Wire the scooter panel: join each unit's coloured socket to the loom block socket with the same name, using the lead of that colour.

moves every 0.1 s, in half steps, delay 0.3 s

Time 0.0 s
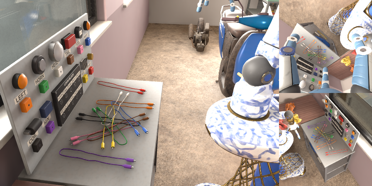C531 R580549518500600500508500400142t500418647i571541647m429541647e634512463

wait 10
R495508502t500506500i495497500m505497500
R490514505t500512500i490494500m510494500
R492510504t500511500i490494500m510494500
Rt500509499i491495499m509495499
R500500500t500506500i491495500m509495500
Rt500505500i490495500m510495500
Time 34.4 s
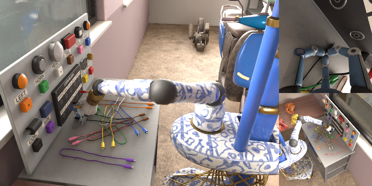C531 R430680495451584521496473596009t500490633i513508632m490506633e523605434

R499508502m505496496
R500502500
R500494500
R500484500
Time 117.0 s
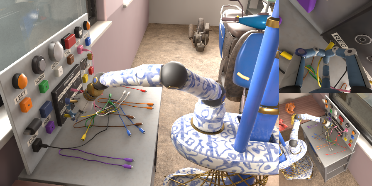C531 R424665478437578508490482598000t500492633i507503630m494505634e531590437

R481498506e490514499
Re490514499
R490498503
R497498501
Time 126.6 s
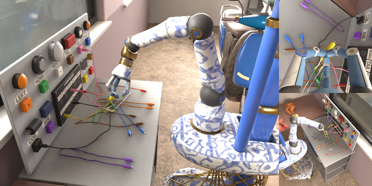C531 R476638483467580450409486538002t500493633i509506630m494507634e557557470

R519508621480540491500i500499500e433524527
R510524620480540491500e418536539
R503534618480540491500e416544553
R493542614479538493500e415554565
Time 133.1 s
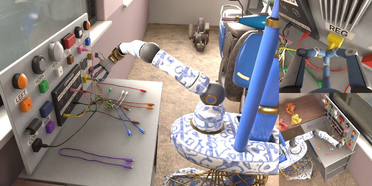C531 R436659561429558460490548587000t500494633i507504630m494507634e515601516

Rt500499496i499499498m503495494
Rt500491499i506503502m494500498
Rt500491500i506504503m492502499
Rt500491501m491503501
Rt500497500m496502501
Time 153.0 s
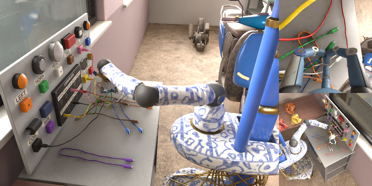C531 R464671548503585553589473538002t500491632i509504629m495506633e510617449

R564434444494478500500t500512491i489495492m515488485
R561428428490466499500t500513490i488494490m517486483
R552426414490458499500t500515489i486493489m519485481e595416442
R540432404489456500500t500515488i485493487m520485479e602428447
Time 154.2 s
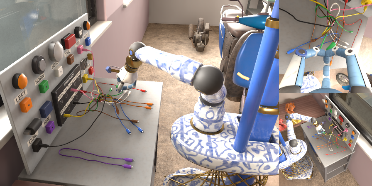C531 R480641495466589530538484591000t500493633i507503629m496507633e561585420

R400520446502454513500i484492486m521484478e467480528
R388518469504456514500t500516486e442478543
R381512490502464511500i483492486e423488549
R380506502502472511500e413504548
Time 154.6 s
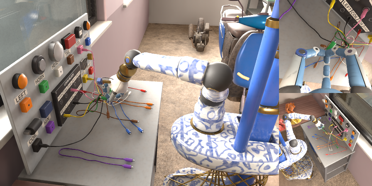C531 R463644477452586517506484599000t500493633i508503630m496507634e561582422

R395502509
R418500511501494504500
R442500509t500517486
R463500508
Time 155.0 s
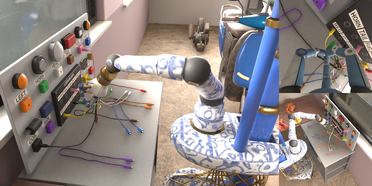C531 R439646476444582508487481597000t500493634i508503630m496507634e544583431

R483500505t500515487i485493487m519485480
R495500502t500513490i488495491m516486484
hold
hold
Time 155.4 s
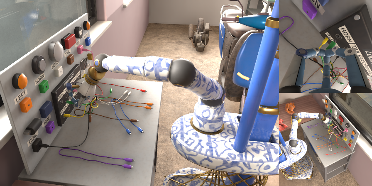C531 R430646477443582508487481597000t500493634i508503630m496507634e537586434

hold
hold
hold
hold
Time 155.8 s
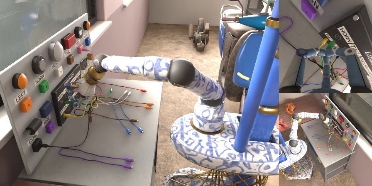C531 R430646477443582508487481597000t500493634i508503631m496507634e537586434

hold
hold
R496498501496504499500
R492498499492508497500
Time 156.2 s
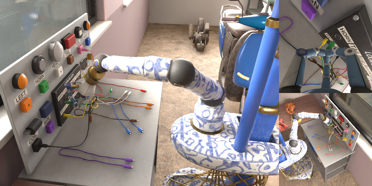C531 R430646477443582508487481597000t500493634i508503631m496507634e537586434

R489498500493508495500
R489498500495508496500
R490498499496506499500t500514489i487494490m517486483
R490498499t500515488i485493488m519485481
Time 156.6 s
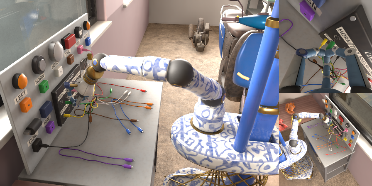C531 R429646478445583507491485598000t500493634i508503631m496507634e535587435

R491500501i486494489m518485482
R490500503t500513490i488495490m517486484
R491500501500498506500
R489500500500500511500t500514489i487494489m518485483
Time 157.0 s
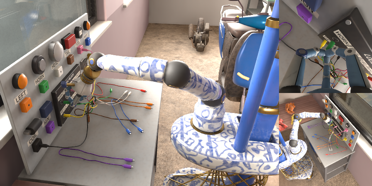C531 R427646478446584507493487599000t500493634i507503631m496507634e533589436

R487500502502500513500t500515487i485493487m519485480
R484500503502500513500t500517486i483492486m521484478e503504492
R483500505502500511500t500517485i483492484m522483476
R482502504501500509500
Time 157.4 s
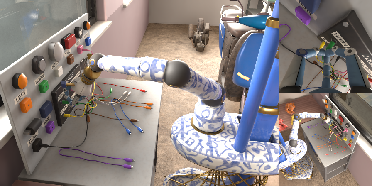C531 R425646478441580508494486599000t500493634i508503631m496507635e534588436

R480502503501500504500
R481500506i483492485
hold
hold
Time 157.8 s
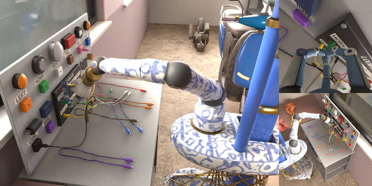C531 R424646478437577508494485599000t500493634i507502630m496507635e534589435

R489500502
R498500499
R503500499
R507500498
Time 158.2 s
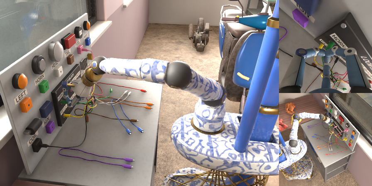C531 R424646478437577508494485599000t500493634i507502630m496506634e534588435

hold
R504498499t500514489i486494489m518485482
Rt500515488i486494488m518485481
Rt500516487i484493486m520484479
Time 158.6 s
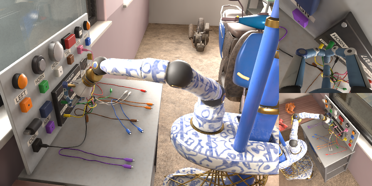C531 R424646478436576508495485599000t500493634i508502631m496507635e535588434

R502498501t500518485i482492484m522483476
hold
hold
hold
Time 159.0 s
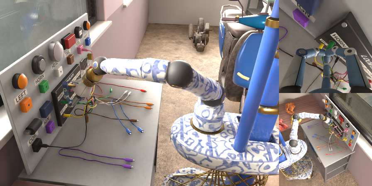C531 R424646478436577508495485599000t500493634i508502631m496507635e536588434

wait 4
Rm522483476
Rt500515487i484493486m519485479
R503498499t500505493i493498494m508492489
R504498499t500494498i503503500m495499497
Rt500491499i506505501m491502498
Rm489502499
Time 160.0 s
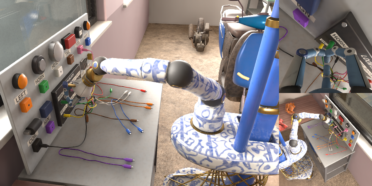C531 R424646478436577508495485599000t500494634i508502631m496507635e536588434

R500500500
Rm497500501
hold
hold
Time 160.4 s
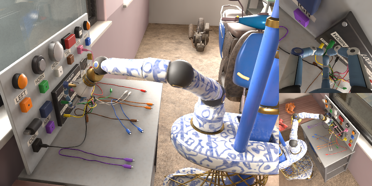C531 R425646478436577508495485599014t500485633i513507632m487508632e536587434

R502498501
R509494499t500498500i502502500m498501500
R520488497504498499500
R531482496515486499500m499501500
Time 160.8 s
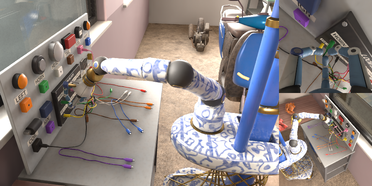C531 R425646478436577508495485599015t500485633i514507632m486508633e536587434

R536478496530472498500
R538482494544460494500
R539486492554452492500e542486483
R538492494558448491500e542488483
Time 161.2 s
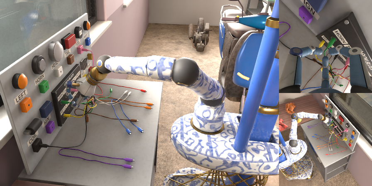C531 R431643477436576510484474595019t500483633i515509633m485509633e542583432

R538498494559448489500
R536508494560448487500
R534516495560450485500
R531522496561450483500
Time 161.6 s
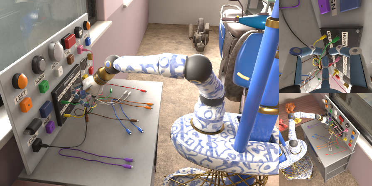C531 R438641476435574516455445570019t500483633i515509633m485509633e549581430

R527528495559450483500
R523532495560450481500
R520534498560450481500
R515536499559452478500
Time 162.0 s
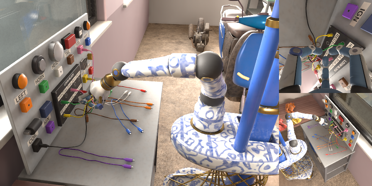C531 R446645475435572525428431511019t500483633i515509633m485509633e558577429

R514536503559452478500
R510538501559452476500
R509538503560454475500
R505538504558456474500
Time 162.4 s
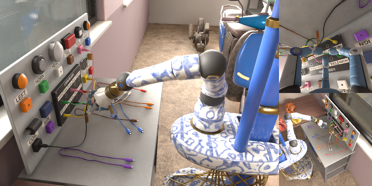C531 R449653475435569532425450457019t500483633i515509633m485509633e560577429

R502540507556456473500
R496540511549462475500
R490544516539472480500
R486538516523484489500
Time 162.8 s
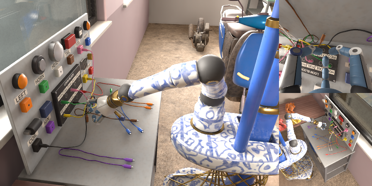C531 R451661476436566539441490420019t500483633i515509633m485509633e558581426

R483524517
R487512512
R496504505498500499500
hold
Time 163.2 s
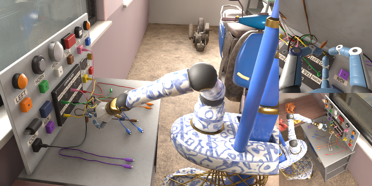C531 R448668480436564543453512412019t500483633i515509633m485509633e551585424

R500498500
hold
hold
hold
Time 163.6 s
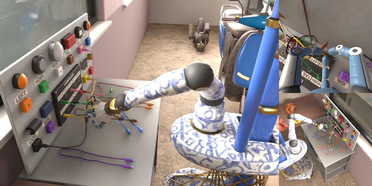C531 R447669480436564542453512412019t500483633i515509633m485509633e550585425

hold
R496502505501498498500
R490504509501496496500
R484506516501494492500
R480504521499492491500
R479504524498494493500
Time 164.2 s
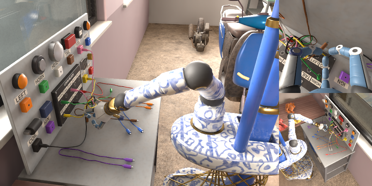C531 R447669481436565542454512412019t500483633i515509633m485509633e549585426

R479504522499496496500
R481502517
R487498512
R494498506
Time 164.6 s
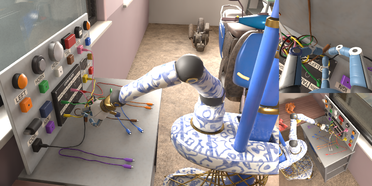C531 R442671485438568539459515410019t500483633i515509633m485509633e542582434

hold
hold
hold
hold
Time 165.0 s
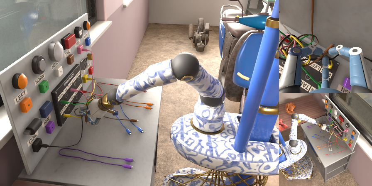C531 R440671487438568539459515410019t500483633i515509633m485509633e540582436

hold
hold
hold
hold
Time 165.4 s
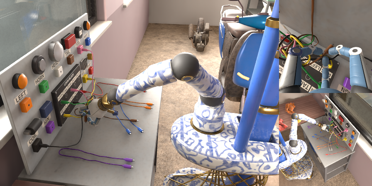C531 R440670487438568539459515410019t500483633i515509633m485509633e540582436

hold
hold
hold
hold
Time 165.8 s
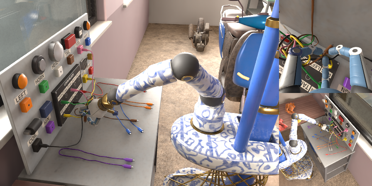C531 R440670487438568539459515410019t500483633i515509633m485509633e540582436

hold
hold
hold
hold
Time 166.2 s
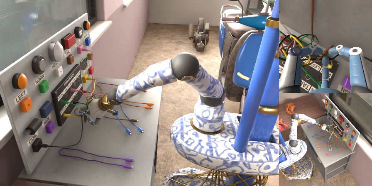C531 R440670487438568539459515410019t500483633i515509633m485509633e540582436

hold
hold
hold
R499498502
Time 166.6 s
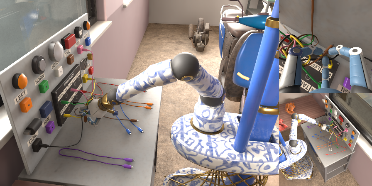C531 R440670487438568539459515410019t500483633i515509633m485509633e540582436

R497498503500502500500t500503500i498498500m503498500
Rt500506500i496497500m505497500
hold
Rt500505500i495498500m505497500
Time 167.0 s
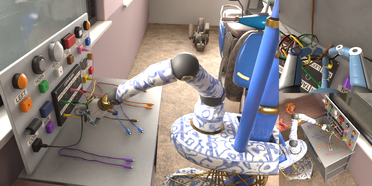C531 R440670487438568539459515410018t500483633i515509633m486508633e540582436

Rt500505500i495498500m505497500
Rt500505500i495498500m505497500
Rt500505500i496497500m505497500
Rt500506499i496497499m505497499
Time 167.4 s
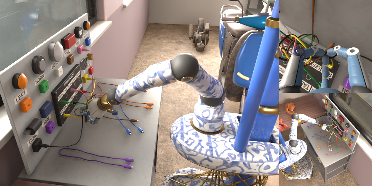C531 R439670487439568539459515410007t500490633i511506633m491506633e540582436

Rt500506499i495497500m506496499
Rt500507498i495497499m506496498
Rt500506498i494496498
Rt500504497i496497497m504496496
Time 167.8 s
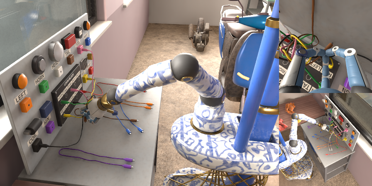C531 R440670487439568539459515410000t500494635i507505634m494504635e540582436

Rt500509493i490494492m511493491
Rt500513489i484490486m517489485
Rt500516487i481488482m520487480
Rt500516487
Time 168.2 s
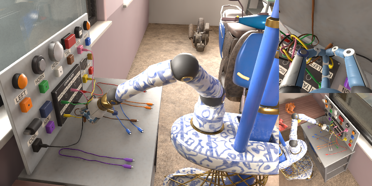C531 R440670487439568539459515410000t500495635i507504635m494504636e540582436

R502498501i482489483
R506494496
R512490491
R517484487
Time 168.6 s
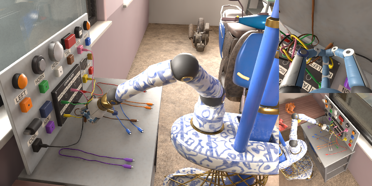C531 R440670487439568539459515410000t500495635i506504634m495504635e540582436

R518482485
R512488489
hold
hold
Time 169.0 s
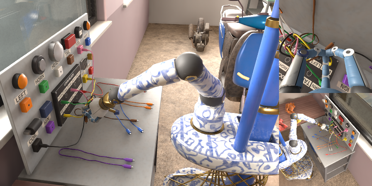C531 R442668485438568539459515410000t500495635i506504634m495504635e543581435

Rt500501498i498498498m502498497
Rt500500498i498499498m501499497
Rt500500498
Rt500502497i496498497m504498496
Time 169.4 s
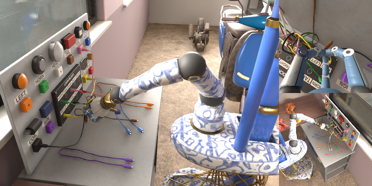C531 R443667484439568539459515410000t500495635i506504634m495504635e545580434

Rt500504497i495497497m505497496
Rt500504497i495497497
Rm505497496
Ri495498497
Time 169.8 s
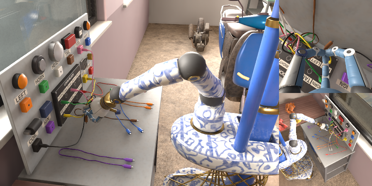C531 R443667484439568539459515410000t500493634i506504634m493504634e545580434

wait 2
R500502500498498499500t500503497i496498497
R502506501495496496500t500498498i500500498m500500497
R501506503490492492500t500491499i507505499m493504498
R501506504487488489500t500487499i511507499m489506499
R501504504485486488500i510506500
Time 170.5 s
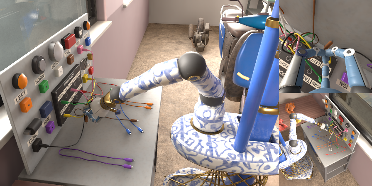C531 R443667484438569539459514410000t500493634i506504633m493504634e545580434

R499504502483486488500e486464582
R499504502483486488500t500499500m498501500
R499506502482486490500
R501506504486488491500i500499500
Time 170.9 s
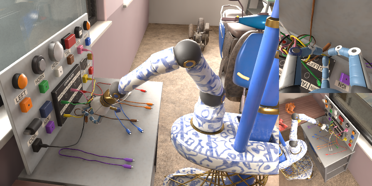C531 R443669484441577526468508406022t500480632i516510632m484510632e542571451

R499504504489492494500t500501500i499499500
R495504502
R490502509
R485502512
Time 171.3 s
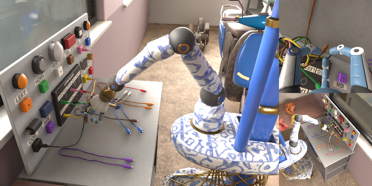C531 R443670484445582514476501403024t500480632i517511632m483510632e540567463

R483502513
R485500512500498500500
R490498509
hold
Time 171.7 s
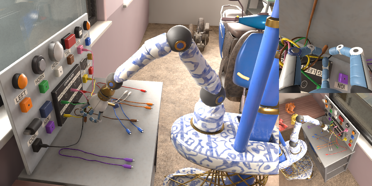C531 R441671486446583511478498403023t500481632i517510632m483510632e537568467

hold
hold
hold
hold
